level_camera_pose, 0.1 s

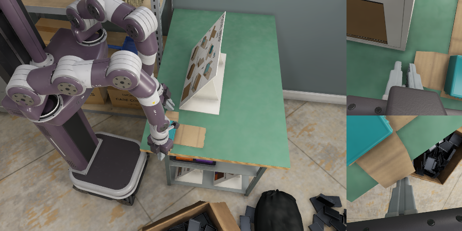R -74 1023 490, -2 99 -14, 83 -7 -55, 0. L -35 1015 744, 45 89 -1, -17 8 -98, 13. Base. Camera 1035, -2 83 56, 100 2 0
R482756372498599486583493445000 L491754436545589499483508402013 B500500500

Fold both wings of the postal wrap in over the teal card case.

R482753373499599486583494445000 L491752435545589498483507402014
